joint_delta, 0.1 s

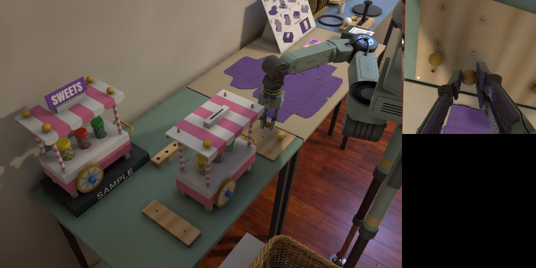R joints 81 98 -80 136 -77 91 -39, 544 -68 63, 0 0 -100, 100 8 0, 22. Torso joints 601. Base. Camera 237 963 936, 38 -65 -66, -87 -49 -3

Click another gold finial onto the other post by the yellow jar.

R443539554434565530505478 B500500500
